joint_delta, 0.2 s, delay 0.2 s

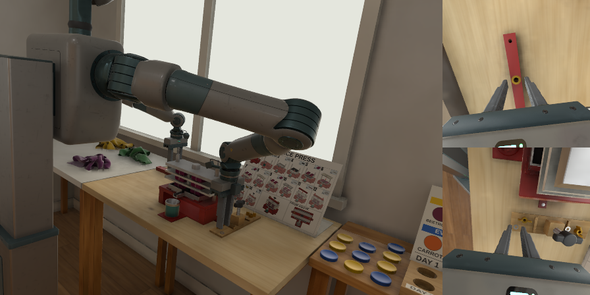R joints 77 68 -114 129 -119 66 -19, 392 -359 45, 0 0 -100, 100 -5 0, 25. L joints 77 30 -101 79 82 -70 -39, 675 203 45, 0 0 -100, -100 0 0, 48. Torso joints 856. Base. Camera -417 -927 542, 78 59 -22, 62 -77 11

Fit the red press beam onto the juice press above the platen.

L476487499472490516486500 B500500500
